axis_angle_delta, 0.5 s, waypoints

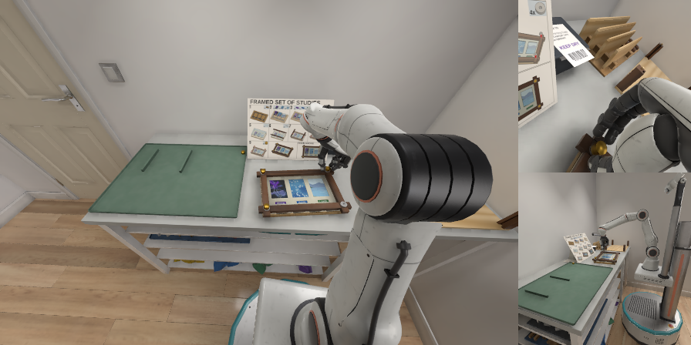R 638 -60 70, -2 -1 -100, 35 -94 0, 26, tips 21 43 177, 34 90 178, 10 90 178, -14 57 94, -30 55 84. Base. Camera 22 168 609, 70 10 -71, 15 -99 0

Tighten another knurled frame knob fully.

position: 0.0 0.0 0.1; rotation: 0.03 -0.01 1.00 41.3; gripper: 2.6; thumb: 0.0 0.0 -0.1; index: 0.0 0.0 -0.1; middle: 0.0 0.0 0.0; ring: 0.0 0.0 0.0; little: 0.0 0.0 -0.1
base: 0.0 -0.1 0.0
